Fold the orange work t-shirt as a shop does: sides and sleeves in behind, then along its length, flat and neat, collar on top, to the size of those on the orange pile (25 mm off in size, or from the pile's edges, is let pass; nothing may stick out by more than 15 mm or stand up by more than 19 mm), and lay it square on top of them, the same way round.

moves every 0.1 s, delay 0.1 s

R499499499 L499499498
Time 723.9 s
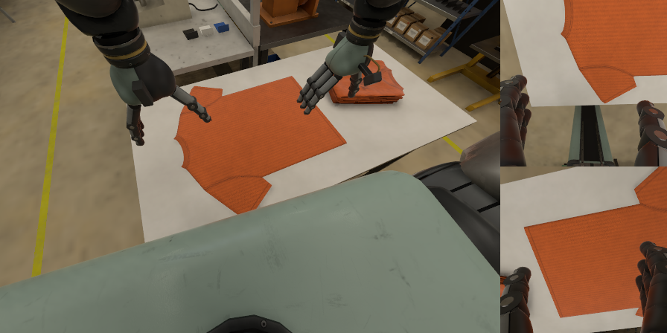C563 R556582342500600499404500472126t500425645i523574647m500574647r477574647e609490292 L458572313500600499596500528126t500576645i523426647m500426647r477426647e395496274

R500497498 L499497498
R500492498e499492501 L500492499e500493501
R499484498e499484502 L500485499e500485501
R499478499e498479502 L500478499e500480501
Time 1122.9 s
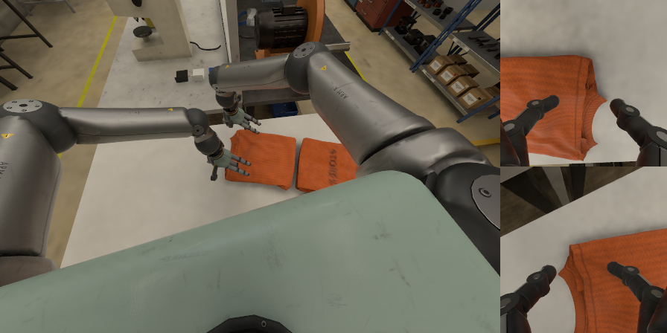C564 R486664386513597521597492477061t500458645i523602629m500537647r477603629e532558337 L472664332511599512403508522060t500542645i523397629m500464646r477399631e405559298

R484499499 L486499504
R488499500 L488499503r500497498
R493499499 L494499501r500496497
L498499500i500499499r500498498
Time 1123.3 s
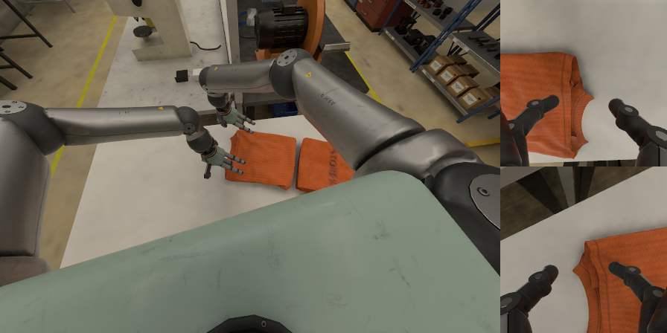C564 R481664386513597521597492477061t500460645i523602629m500538647r477603629e526560334 L468664333511599511403508522060t500540645i523398630m500462646r477399630e402558296

R501499499
hold
Lr500498498
hold
hold
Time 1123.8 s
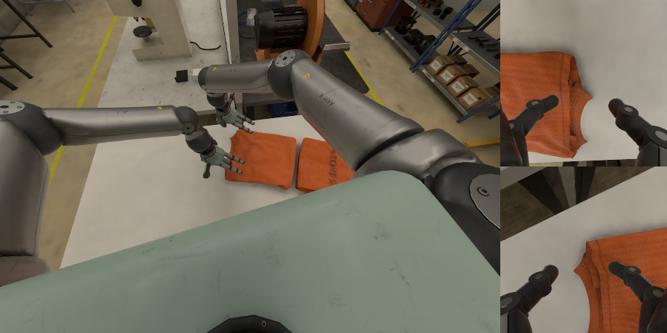C564 R480664387513597522597492477061t500460645i523602629m500538647r477603629e525560334 L467664333511599512403508522060t500540645i523398630m500462646r477399631e401558296

L501499499
R502499498 L502499499
hold
hold
hold
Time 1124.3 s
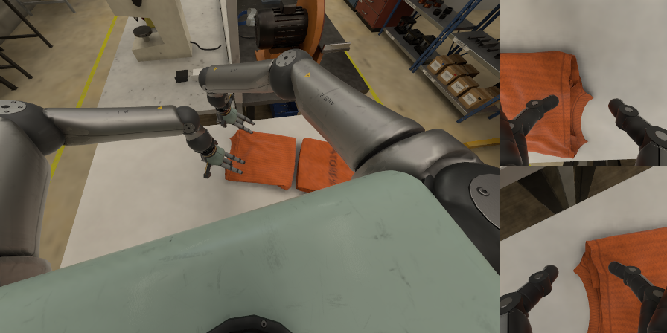C564 R480664386513597522597492477061t500460645i523602629m500538647r477603629e525560334 L468664333511599512403508522060t500540645i523399630m500462646r477399631e401558296

hold
Re499511498
Re500516498
Re502518497
R502499499e502518497
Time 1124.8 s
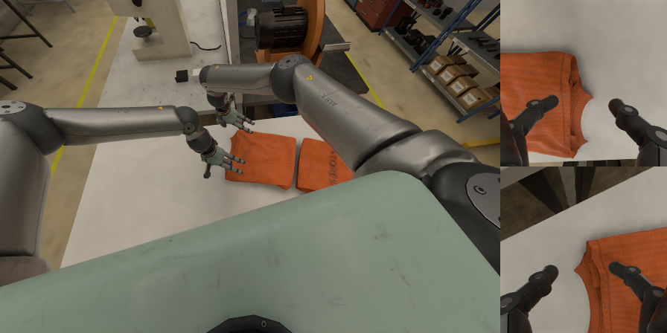C564 R480664386513597522597492477061t500460645i523602629m500538647r477603629e527565334 L468664333511599512403508522060t500540645i523399630m500462646r477399631e402558296

Re500516497
Re500516496
Re499515496 L500499499
Re499516495
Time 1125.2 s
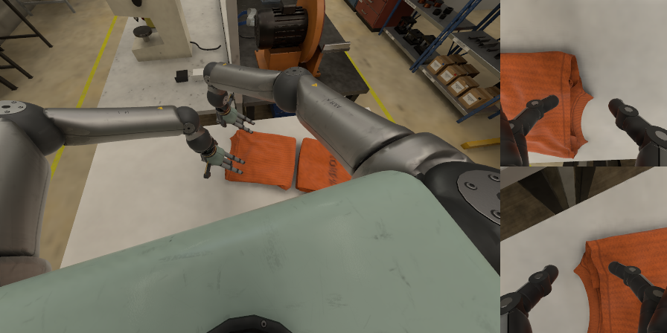C564 R480664387513597522597492477061t500460645i523602629m500538647r477603629e529570333 L468664333511599512403508522060t500540645i523399630m500462646r477399631e401558296

Re499515495
Re498513495
Re498513495
R501498499501501500500e499517493
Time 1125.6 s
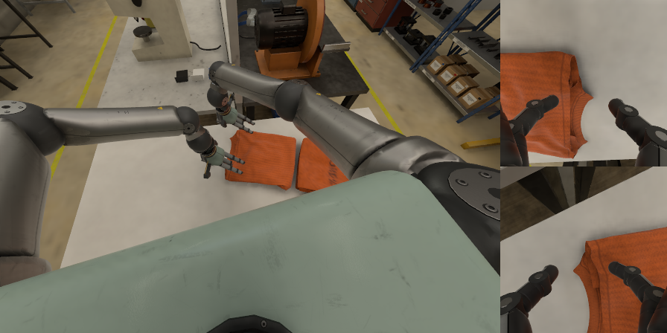C564 R480665386513597521597492477061t500460645i523602629m500538647r477603629e530575332 L468664333511599512403508522060t500540645i523399630m500462646r477399631e401558296

Re500523491
Re500519492
R501499498e499514493
R501500498t500502500m500498500e499513493 L501499499500500499500t500498500i500499499m500502500r500498498
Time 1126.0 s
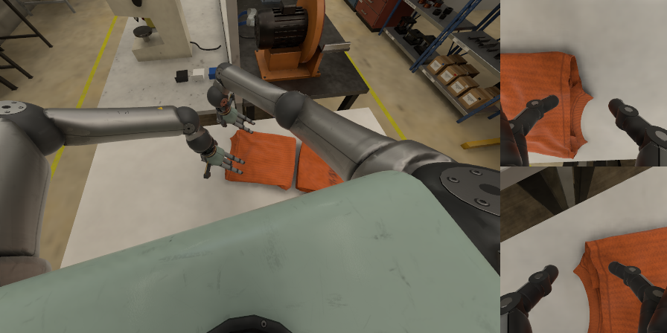C564 R480664387513597522597492476061t500460645i523602629m500538647r477603629e531582329 L468664333511599511403508522060t500540645i523399630m500462646r477399631e401559296

R503502498500500499500t500505500m500494500e499508496 L503501496t500495500m500505500
R506504499t500509500m500491500e499504498 L505503493500500499500t500491500m500509500
R507504500500500499500t500511500m500490500 L507505492t500489500m500510500
R508505500500500499500t500504499i500499501m500495499r500499501 L508506492500500499500t500496499i500499499m500506499r500498498
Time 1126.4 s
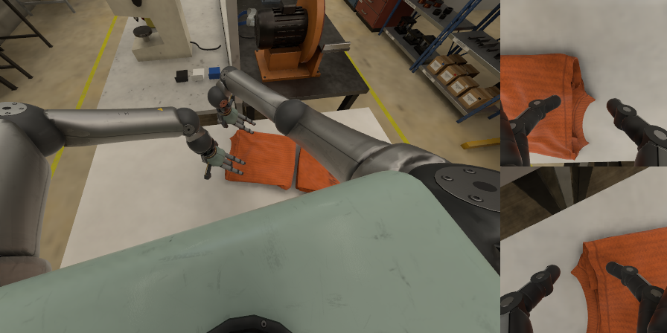C564 R482665387514597522597491476052t500463645i523602629m500533647r477603629e532586327 L469665332512599511403509522052t500536645i523399631m500466646r477400631e401559296

R507507499500500498500t500508498i500496504m500489497r500496504 L508506491500501498500t500499500i500498498m500501500
R507508500500501498500t500502500i500501500m500498500r500500499 L507507492500501498500t500498500m500502500
R505507500500501498500t500502500i500501499m500498500r500501499 L505508493500500498500i500498498m500503500
R505508500t500506499i500499500m500493499r500498501 L506509493t500493499i500500499m500510498r500499499
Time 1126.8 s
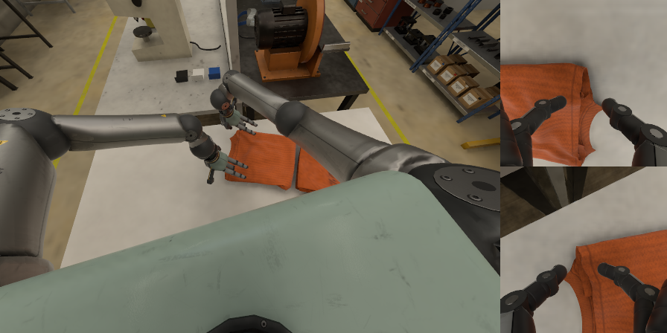C564 R484669387517596521596489476035t500471644i523601631m500524645r477600631e532587327 L472668329514598511403511523042t500531645i523400631m500472646r477400632e401562296

R504508499500500499500t500501500i500501499m500500501r500501499 L505509494500500499500t500498500i500498498m500501500r500497497
R505509499t500505499i500501499m500494499r500499501 L504509495t500496499m500504499r500497497
R503508499t500499501m500505502r500502498 L503510496500500499500t500500501i500497498m500496501
R503508499i500504496m500504501 L503510496m500497501r500497498
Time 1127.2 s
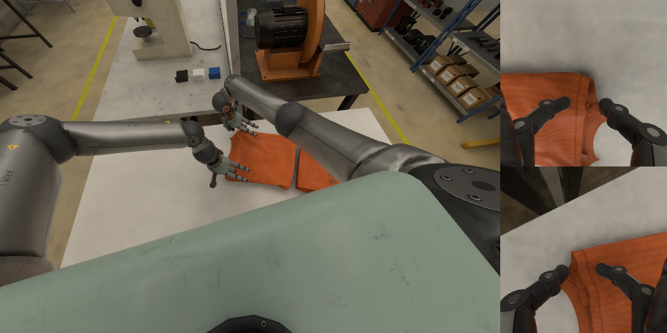C564 R486673388519596521596487476029t500474644i523599632m500521645r477601630e531588326 L474673326516598511404513523032t500527644i523401633m500477645r477401632e402567295

R502507499t500498501 L502509497t500501500i500496497
R501505499 L502507498r500496496
R499502499 L500504499r500498498
R498500500 L498501500
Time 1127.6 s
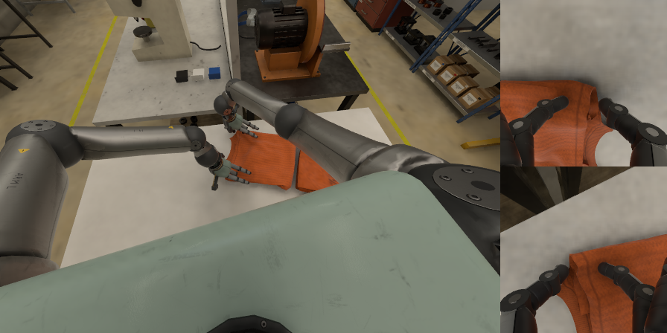C564 R487677388519596521596487475034t500473645i523599632m500525647r477602629e531588326 L475677326516598511404514523036t500527645i523398630m500474646r477399630e403569295

R497499500 L496499500
R497499501 L495499500
R496498501 L495499501
R496498501 L495500501
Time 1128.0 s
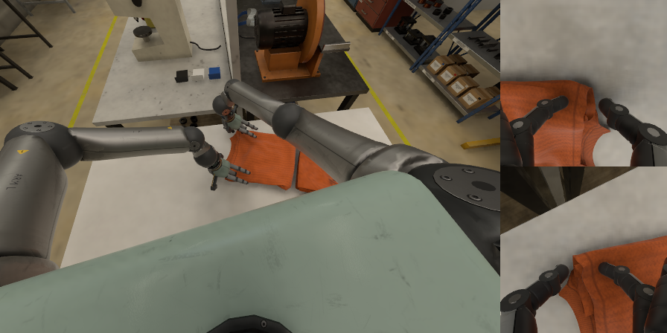C564 R485677389518596521596487476035t500473645i523599632m500526647r477602629e529587326 L473677326516598511404514523036t500528645i523399630m500474646r477398629e402569294

R496499501 L495500501
R497499501 L495499500
R496499501500500500500 L496499500
R496499501 L496499500
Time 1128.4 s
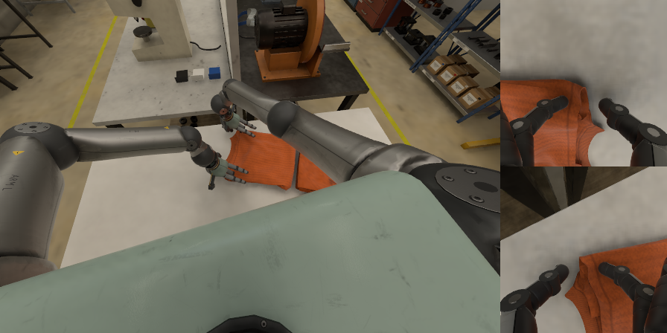C564 R483677390519596521596487476035t500473645i523599632m500526647r477602629e525585325 L471677327516598511404514523036t500528645i523399630m500474646r477398629e400568294

R497499501 L495500500
R497499500 L496500500
R498498500 L497500500
R499498500 L497499500
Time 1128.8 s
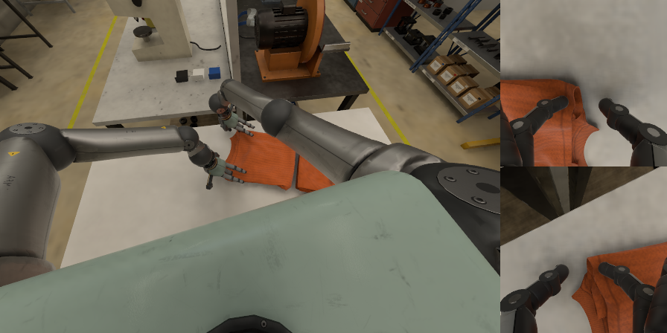C564 R481677391519596521596487475035t500473645i523599632m500526647r477602629e521583325 L469677327517598511404514523036t500528645i523399630m500474646r477398629e399568293

hold
hold
hold
hold
hold
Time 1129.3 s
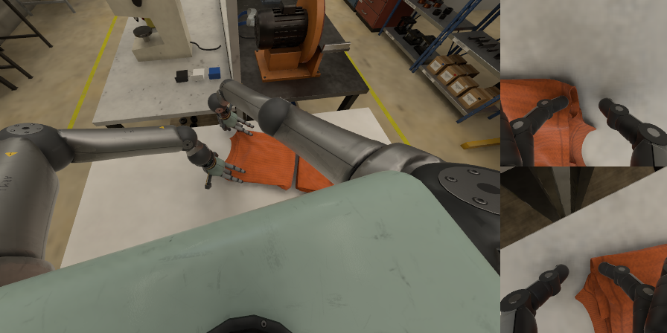C564 R481677392519596521596487476035t500473645i523599632m500526647r477602629e520582324 L468677328517598511404514523036t500528645i523399630m500474646r477398629e399568293

hold
R501498497
hold
R502498497
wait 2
R502495498501500500500 L501496499
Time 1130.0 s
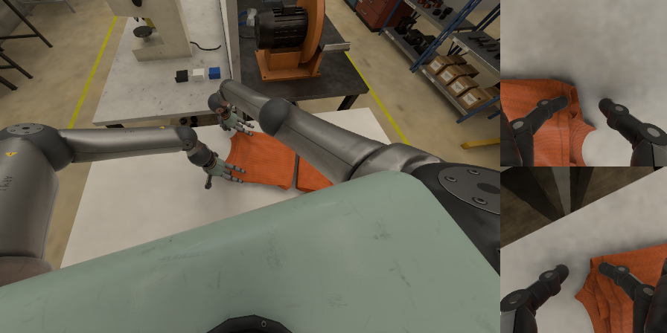C564 R481677392519596521596487476035t500473645i523599632m500526647r477602629e520582325 L468677328517598511404514523036t500528645i523399630m500474646r477398629e399568293

R502492497502500500500 L502493498
R503491496503500500500 L503492498
R505492496503500499500 L504493498
R506495495503500499500 L506495497e505496504
